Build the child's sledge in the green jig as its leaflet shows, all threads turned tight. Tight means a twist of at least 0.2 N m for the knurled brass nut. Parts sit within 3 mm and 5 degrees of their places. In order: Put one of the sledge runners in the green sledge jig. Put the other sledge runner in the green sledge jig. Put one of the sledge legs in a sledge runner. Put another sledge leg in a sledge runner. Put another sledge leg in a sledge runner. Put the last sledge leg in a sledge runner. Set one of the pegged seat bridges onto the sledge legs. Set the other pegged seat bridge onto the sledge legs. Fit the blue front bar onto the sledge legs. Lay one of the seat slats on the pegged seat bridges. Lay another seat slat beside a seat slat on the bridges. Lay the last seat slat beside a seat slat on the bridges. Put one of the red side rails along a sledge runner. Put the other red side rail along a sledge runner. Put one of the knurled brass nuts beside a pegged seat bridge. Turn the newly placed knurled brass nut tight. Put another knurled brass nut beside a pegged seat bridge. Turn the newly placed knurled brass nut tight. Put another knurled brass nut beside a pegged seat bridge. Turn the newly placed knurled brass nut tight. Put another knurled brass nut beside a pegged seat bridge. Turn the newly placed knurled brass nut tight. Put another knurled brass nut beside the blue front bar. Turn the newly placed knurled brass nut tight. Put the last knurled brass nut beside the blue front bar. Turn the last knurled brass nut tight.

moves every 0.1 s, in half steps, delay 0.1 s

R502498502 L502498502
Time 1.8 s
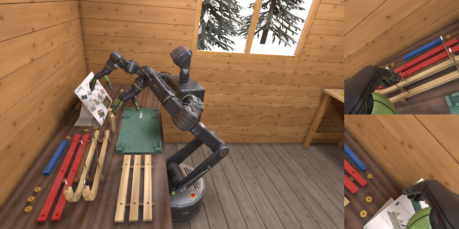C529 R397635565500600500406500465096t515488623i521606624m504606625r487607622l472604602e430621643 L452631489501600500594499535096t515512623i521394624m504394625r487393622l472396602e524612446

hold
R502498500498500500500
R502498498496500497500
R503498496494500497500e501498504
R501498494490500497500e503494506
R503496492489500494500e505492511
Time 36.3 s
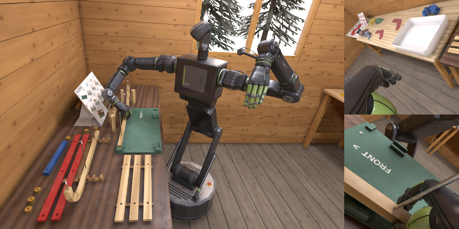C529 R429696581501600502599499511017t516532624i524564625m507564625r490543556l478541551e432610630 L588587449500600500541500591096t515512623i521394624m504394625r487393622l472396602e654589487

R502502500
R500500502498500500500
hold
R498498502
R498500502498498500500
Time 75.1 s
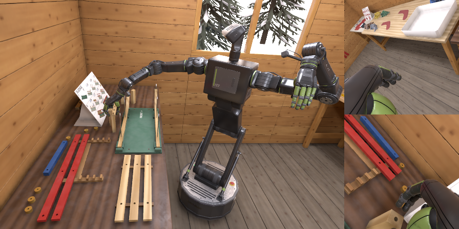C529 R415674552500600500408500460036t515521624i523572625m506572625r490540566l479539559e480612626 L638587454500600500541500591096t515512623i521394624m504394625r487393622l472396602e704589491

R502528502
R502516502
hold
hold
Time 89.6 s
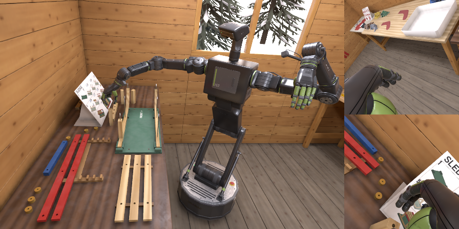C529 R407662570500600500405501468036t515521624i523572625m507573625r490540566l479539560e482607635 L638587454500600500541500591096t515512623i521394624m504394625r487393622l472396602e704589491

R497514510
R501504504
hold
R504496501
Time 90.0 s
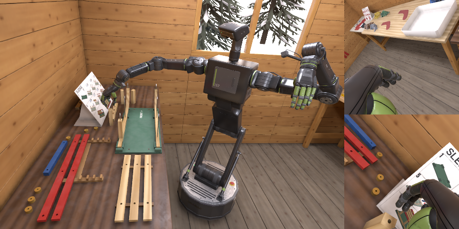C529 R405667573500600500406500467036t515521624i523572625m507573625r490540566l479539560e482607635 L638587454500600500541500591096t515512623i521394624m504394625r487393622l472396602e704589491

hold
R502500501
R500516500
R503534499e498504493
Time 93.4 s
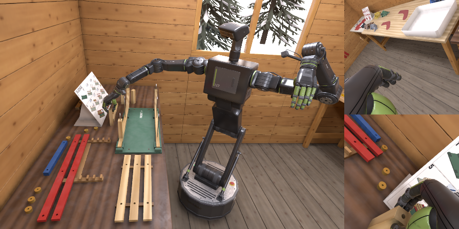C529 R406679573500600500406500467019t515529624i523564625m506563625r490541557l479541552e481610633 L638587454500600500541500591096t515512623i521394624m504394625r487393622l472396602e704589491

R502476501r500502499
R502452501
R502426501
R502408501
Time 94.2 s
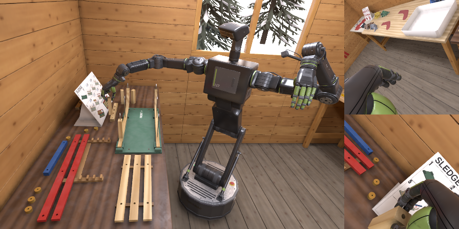C529 R405654573500600500406500467019t515529624i523564625m506564625r490543556l478541551e482604636 L638587454500600500541500591096t515512623i521394624m504394625r487393622l472396602e704589491

R506384502
R511384504500502500500
R523388512500506500500e495476496
R536398518500510500500
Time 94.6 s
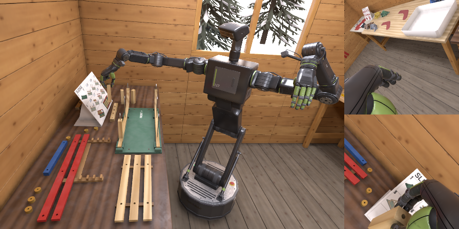C529 R406629573500600500405500468019t515529624i523564625m506564625r490543556l478541551e481601635 L638587454500600500541500591096t515512623i521394624m504394625r487393622l472396602e704589491

R547424524500514500500
R556452529500516500500
R559478532501516498500
R560498530501516498500
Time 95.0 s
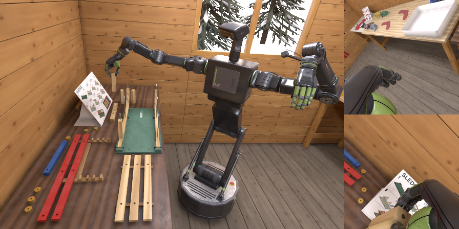C529 R415613578499600500403499477019t515529624i523564625m506564625r490543556l478541551e483597639 L638587454500600500541500591096t515512623i521394624m504394625r487393622l472396602e704589492

R560520530500516500500
R554534528500516500500
R534540517
R513536506
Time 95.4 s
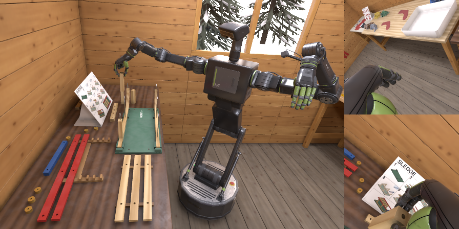C529 R427616584499600500401499489019t515529624i523564625m506564625r490543556l478541551e488595650 L638587454500600500541500591096t515512623i521394624m504394625r487393622l472396602e704589491

R502522501
hold
hold
hold
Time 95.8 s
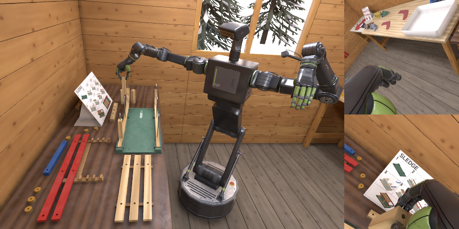C529 R429622585500600500401500489019t515529624i523564625m506564625r490543556l478541551e490595652 L638587454500600500541500591096t515512623i521394624m504394625r487393622l472396602e704589492

R503502503500498500500t499513496m500494498l500501500
R501510503500496500500
R501512504500496500500
R501512504500496500500
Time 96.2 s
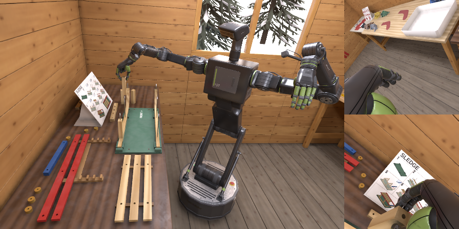C529 R429623585500600500401500488019t514530624i523564625m506564626r490543556l478542551e490594653 L638587454500600500541500591096t515512623i521394624m504394625r487393622l472396602e704589491

hold
R502500501
R502502501
R502506501
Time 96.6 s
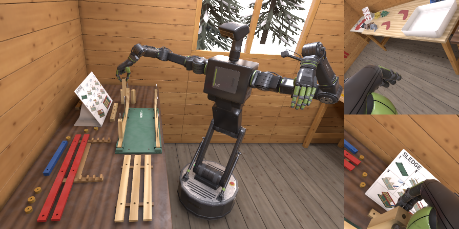C529 R428625586500600500401500486019t513530624i523564625m506564626r490543556l478542551e491594654 L638587454500600500541500591096t515512623i521394624m504394625r487393622l472396602e704589492

R502508501t502512496m500493497
R502508501
R502508501
hold
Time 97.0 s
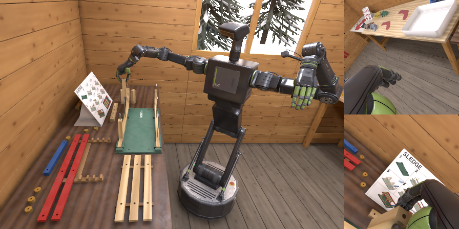C529 R428626585500600500401500486019t514530624i523564625m507564625r490543556l478542551e491594654 L638587454500600500541500591096t515512623i521394624m504394625r487393622l472396602e704589492

hold
hold
R501498503
R501492503
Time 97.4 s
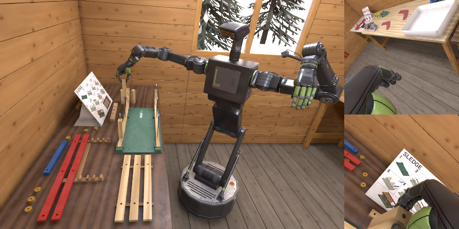C529 R429626585500600500401500486019t514529624i523564625m507564625r490543556l478542551e491594654 L638587454500600500541500591096t515512623i521394624m504394625r487393622l472396602e704589492

R500486500
R500482500
hold
hold
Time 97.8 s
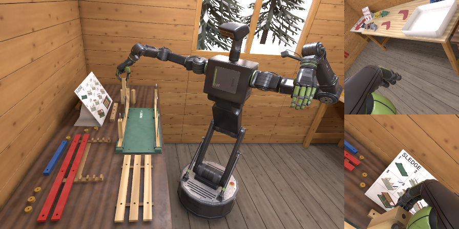C529 R428624586500600500401500486019t514529624i523564625m507564625r490543556l478542551e491594654 L638587454500600500541500591096t515512623i521394624m504394625r487393622l472396602e704589492

hold
hold
R503502499503502503500
R503506499503506503500
R503504499503504503500
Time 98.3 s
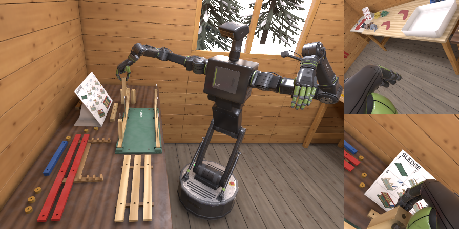C529 R428624586499600501401500487019t514529624i523564625m507564625r490543556l478542551e491594653 L638587454500600500541500591096t515512623i521394624m504394625r487393622l472396602e704589491

R502500501
R502504501
R502508501
R502508501
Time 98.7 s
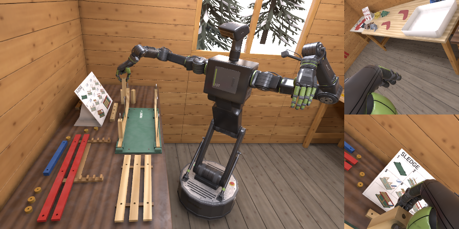C529 R429625585498600503401498489019t514529624i523564625m507564625r490543556l478542551e491594653 L638587454500600500541500591096t515512623i521394624m504394625r487393622l472396602e704589491

R501508503
hold
hold
hold
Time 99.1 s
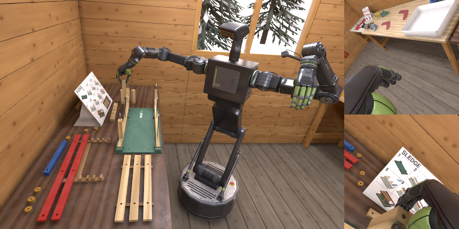C529 R428628585498600503401498489019t514529624i523564625m507564625r490543556l478542551e491594653 L638587454500600500541500591096t515512623i521394624m504394625r487393622l472396602e704589492

R503512499
R503526499
R502532501498500499500
R500532500
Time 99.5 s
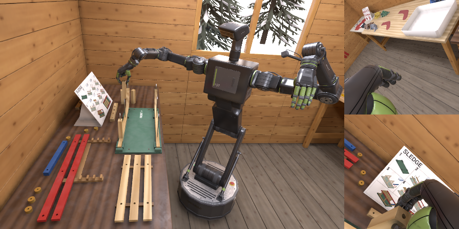C529 R429631585498600503401498489019t514529624i523564625m507564625r490543556l478542551e491594654 L638587454500600500541500591096t515512623i521394624m504394625r487393622l472396602e704589492

R500536500
R502542501
R502550501
R502556501
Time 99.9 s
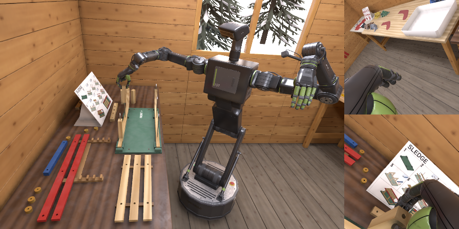C529 R428639585499600502401499489019t514529624i523564625m507564625r490543556l478542551e492594654 L638587454500600500541500591096t515512623i521394624m504394625r487393622l472396602e704589492

R502560501
R501558503499500502500
R502558501t502512497i499494498
R502558501
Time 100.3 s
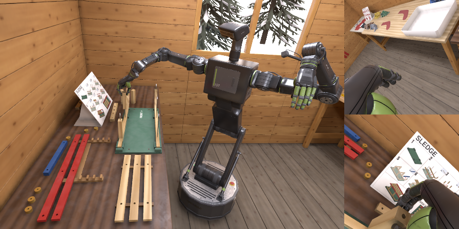C529 R428652585498600502401498489019t514529624i523564625m507564625r490543556l478542551e492594654 L638587454500600500541500591096t515512623i521394624m504394625r487393622l472396602e704589492

R502556501
R502550501
R504538501
R502524501
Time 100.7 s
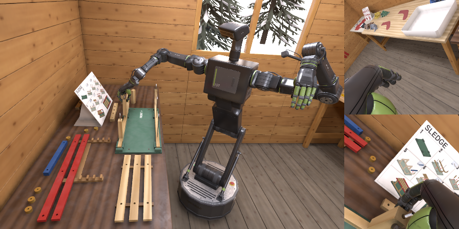C529 R428664585498600502401498489019t515529624i523564625m507563625r490543556l478542551e490595652 L638587454500600500541500591096t515512623i521394624m504394625r487393622l472396602e704589492

R502516501
R502512501
R502506501
Rt501509498i500496499m500496499
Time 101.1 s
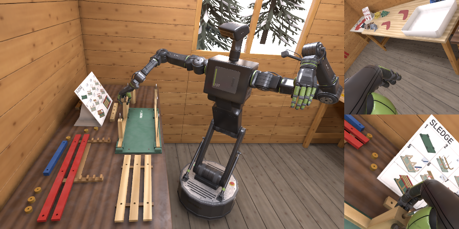C529 R428669585498600501401498489020t515529624i523564625m507563625r490543556l478542551e490596651 L638587454500600500541500591096t515512623i521394624m504394625r487393622l472396602e704589492

Rt500503500i500499500m500498500
Rt500499500i500501500m500501500
R502500501t500497500i500503500m500503500
Rt500496500i500504500m500504500
hold
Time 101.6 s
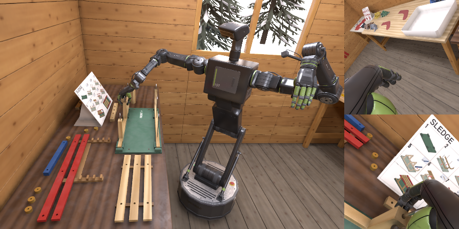C529 R428670585498600501401498489024t515527624i523566625m507566625r490543556l478542551e489596651 L638587454500600500541500591096t515512623i521394624m504394625r487393622l472396602e704589492

Rt500498500m500504500r500499501l500499501
Ri500501500r500499502
Rt500499500i500501500r500498506l501498505
Ri500501500r500499504l501499503
